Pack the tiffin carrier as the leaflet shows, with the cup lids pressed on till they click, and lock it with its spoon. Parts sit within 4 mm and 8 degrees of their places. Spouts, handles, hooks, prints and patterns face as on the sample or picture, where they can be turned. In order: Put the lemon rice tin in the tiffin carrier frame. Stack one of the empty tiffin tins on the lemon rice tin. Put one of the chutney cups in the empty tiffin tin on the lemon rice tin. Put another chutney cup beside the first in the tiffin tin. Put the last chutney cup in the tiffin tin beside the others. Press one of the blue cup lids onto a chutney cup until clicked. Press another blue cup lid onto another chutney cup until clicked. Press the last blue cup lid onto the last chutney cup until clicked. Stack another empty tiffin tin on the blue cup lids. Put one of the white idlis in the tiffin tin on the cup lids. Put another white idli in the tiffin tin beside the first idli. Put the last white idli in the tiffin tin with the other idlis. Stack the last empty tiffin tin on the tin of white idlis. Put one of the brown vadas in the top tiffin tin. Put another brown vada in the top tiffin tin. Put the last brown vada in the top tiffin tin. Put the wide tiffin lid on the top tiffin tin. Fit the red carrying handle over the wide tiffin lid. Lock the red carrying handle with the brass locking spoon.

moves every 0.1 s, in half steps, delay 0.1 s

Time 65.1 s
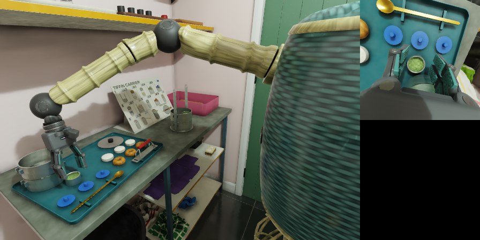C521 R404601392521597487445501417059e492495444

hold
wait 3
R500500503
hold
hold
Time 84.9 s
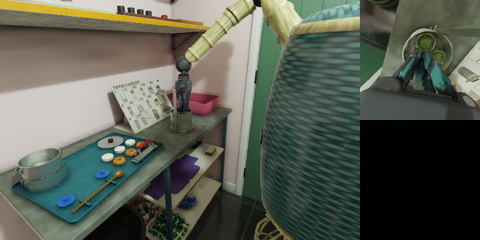C521 R508587514500600499409501542012e597450502

R497526500e486512508
R501522499e489508505
R501518499e490506504
R499516499e490506504
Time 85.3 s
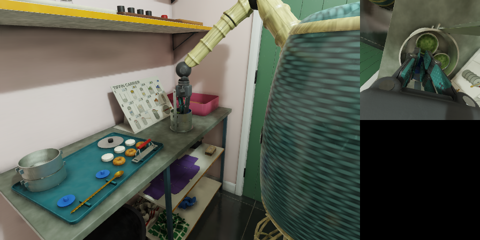C521 R507592515500600499409500542012e595452504

R499522499e489510505
R500530500500500500500e490516510
R501534499
R501534499
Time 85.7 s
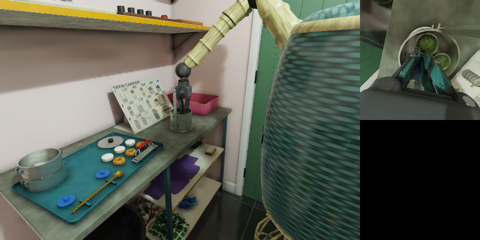C521 R507592515500600502409500542012e592451503

R500532500
R500526500
R500518500
R500508500
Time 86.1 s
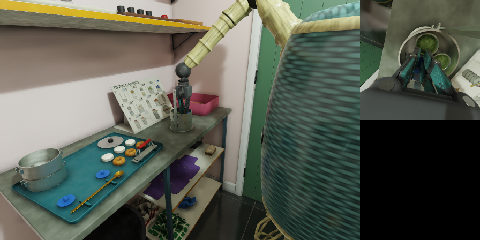C521 R507592515501600501409500542012e593451503

R500502500
R500500500
hold
hold
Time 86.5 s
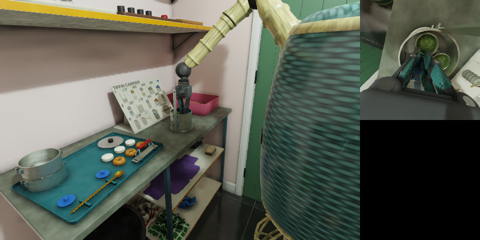C521 R507592515500600500409500542012e594452503

R503500500
R504498502500500500510
R503498500500500500507
hold
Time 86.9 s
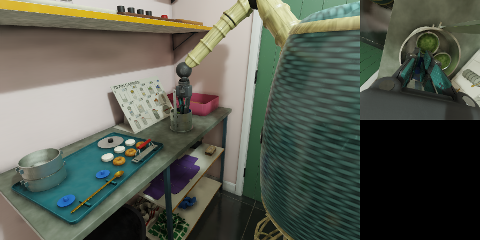C521 R508592515500600500409500542021e595452503

hold
R499496499
R499482499e514498500
R500466497500500500526
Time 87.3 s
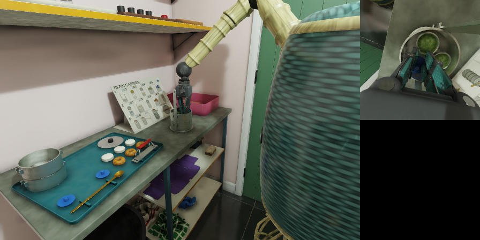C521 R508590515500600500409500542019e596452503

R506464486
R509472469
R518480441500502500500
R526488417e505462468
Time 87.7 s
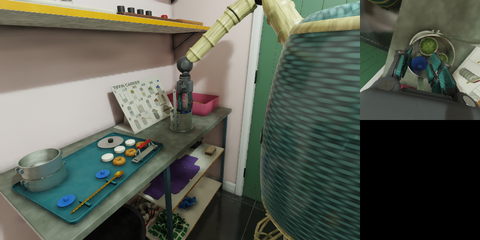C521 R510584508500600500410500543045e599446499

R515496403501502499500e484464466
R494500398e459466462
R470506402e434472463
R453508410499502499500e419480464
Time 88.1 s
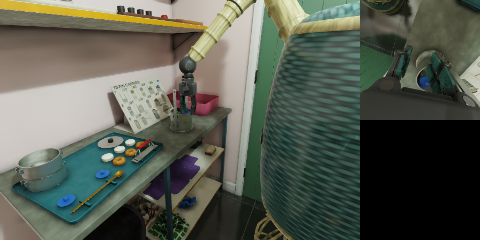C521 R509584484500600501410500544045e591438490

R440510416e412490465
R431510419500500500500e409496465
R427512420e408500464
R424512423e409504462
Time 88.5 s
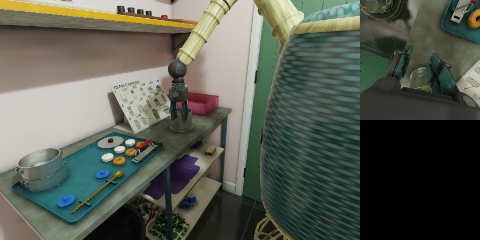C521 R496586468501600502410500544045e571435481

R424512423e413508461
R424512423500500500500e415510460
R424512423e418514457
R424514423e422516456
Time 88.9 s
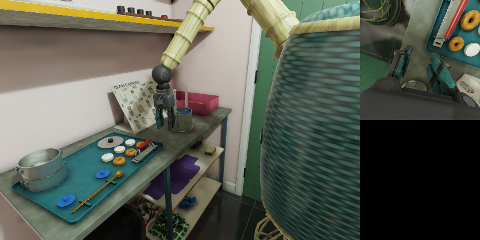C521 R480589451502600502410501544045e551437470

R426514425e423516454
R426512425e425518453
R426514425e429522452
R426516425501500501500e432526452
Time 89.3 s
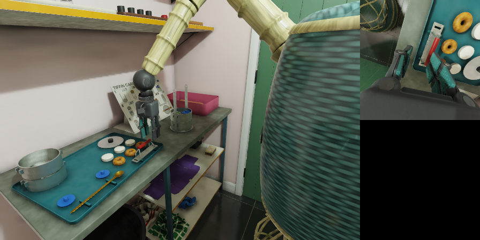C521 R464592434502600502410501544045e535441459

R426514425e433528450
R428514425e436528450
R428516425e438532449
R428516425500500500500e440534449
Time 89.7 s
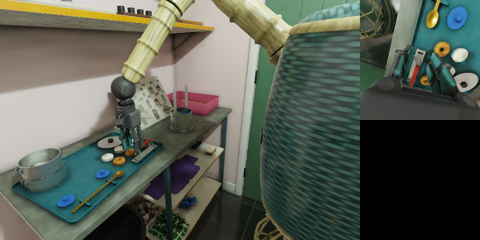C521 R448595417502600503410500544045e520448447

R428516425e442538448
R428516425e445538448
R428516425e448540448
R428516425e449544446
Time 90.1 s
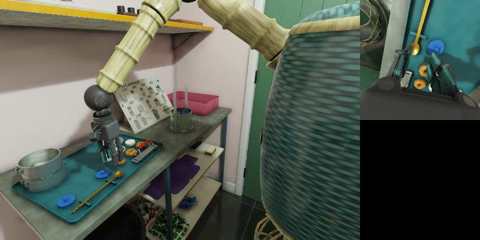C521 R431599398502600504410501544045e508457435

R428518425e450546445
R428518427501498501500e453548445
R428516427e456552445
R432516429e460552447
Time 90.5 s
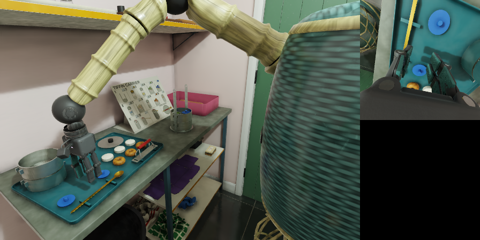C521 R417603383503600504410500544045e497468423

R448512445e470542457
R466508464e480528470
R483504483
hold
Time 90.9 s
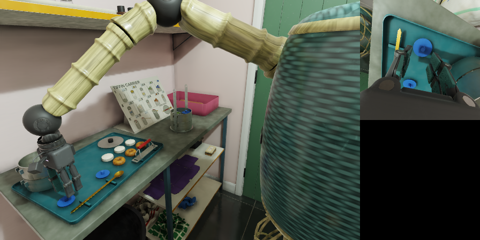C521 R409605374502600504410500544045e493475415

hold
hold
R500498500
hold
hold
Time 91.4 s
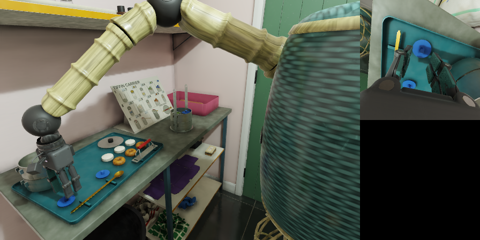C521 R409605374502600504410500544045e493475416

R500500503
hold
R500500500
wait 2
R500512500
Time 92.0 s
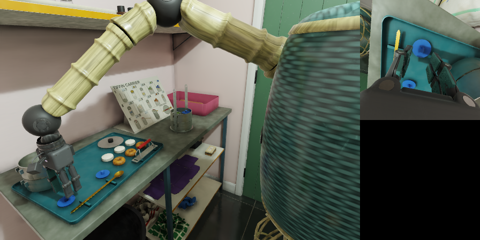C521 R408605375502600504410500544045e493475416

R501526501501502499500
R500534500
R499530501
R500518500
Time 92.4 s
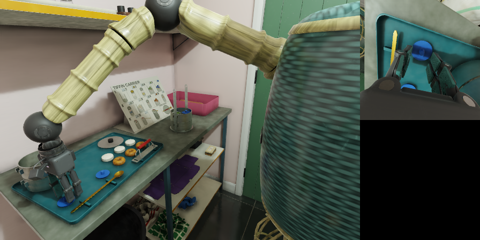C521 R408612375503600505410500544045e491479414

hold
hold
R501500499500500500463
R500500500
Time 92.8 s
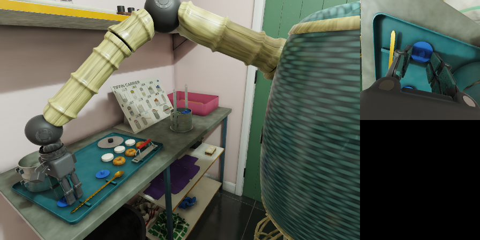C521 R408612375502600505410500544044e491479414

hold
hold
hold
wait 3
R503482500e507490510
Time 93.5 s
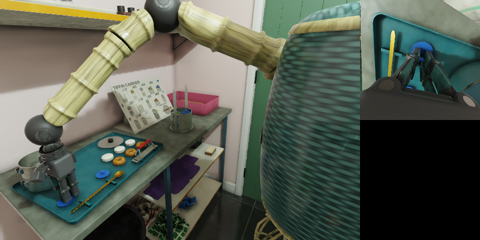C521 R408612375502600505410500544012e491479414

R508464506
R526454530
R547454552
R562460568500498500500e545438559
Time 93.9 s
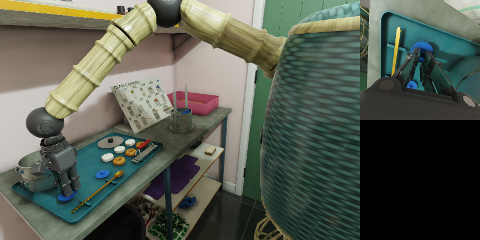C521 R412604379502600505410500544012e496469419

R572468575e548444565
R573476577e549448561
R573478577
R573478577
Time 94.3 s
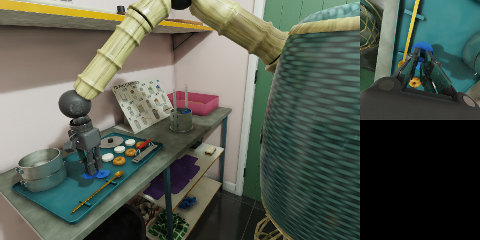C521 R428598396501600505410499544012e507457433

R573480580499498499500e555458558
R573482580e558464564
R571482581e559466560
R572482578e559468554
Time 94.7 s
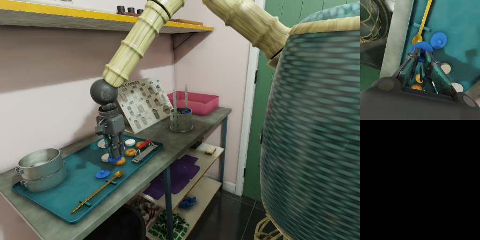C521 R446593416501600504410500543012e520448446

R572482578e561468552
R573484580501498499500e564472553
R571484581e567476553
R571484581e569478550
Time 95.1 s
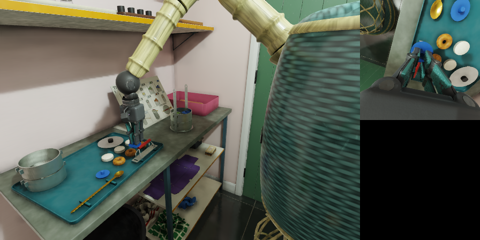C521 R460590432502600504409500542012e535441459

R572484578e571480548
R570486580e574484549
R570486582501498499500e577486549
R571486581e578488547
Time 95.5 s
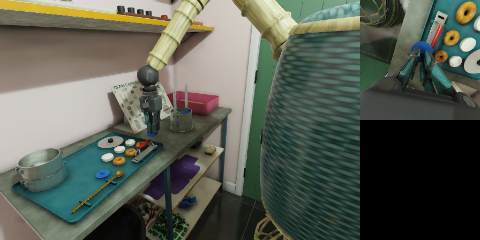C521 R475587450502600504409500542012e552437470

R571486581e579490546
R570488582e582494543
R570490582e584498542
R570488582501498499500e587500539
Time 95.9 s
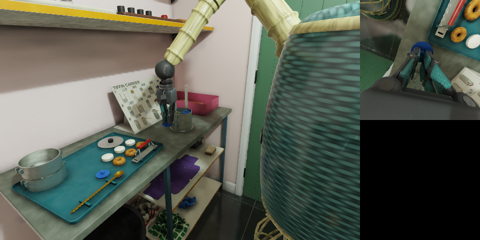C521 R491584468502600504409500541012e571436481

R570488582e588502538
R570488582e588506535
R567490585501498499500e587510531
R556492588e578516530
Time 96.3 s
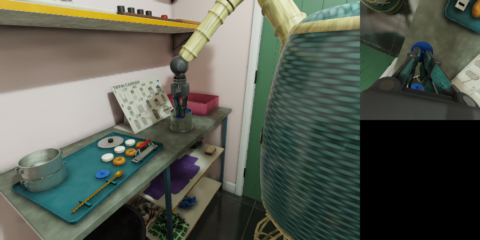C521 R506582486501600503408500540012e591438490

R540494592501498499500e563522531
R502502586501494499500e523528530
R467510573501492499500e485532528
R451510550e467528520
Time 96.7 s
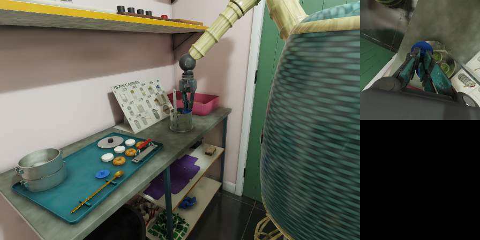C521 R511582505502600503407501536012e598445498

R455506529503496500500
R477502511
hold
R497498497
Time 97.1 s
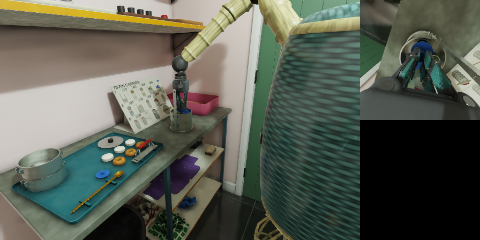C521 R504583511502600504406501534012e593447499

hold
hold
hold
hold
